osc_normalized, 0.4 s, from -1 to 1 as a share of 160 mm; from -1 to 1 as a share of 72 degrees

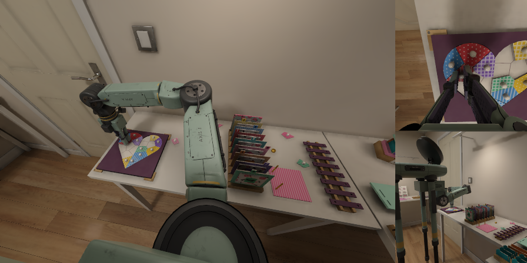R 569 437 32, 0 0 -100, -3 -100 0, 9. Base. Head 10 48. Camera 234 14 538, 66 12 -74, 17 -98 0

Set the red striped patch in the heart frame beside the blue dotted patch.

[0.002, -0.001, -0.009, 0.000, 0.000, 0.000, 0.63, 0.000, 0.000, 0.000, 0.000, 0.000]
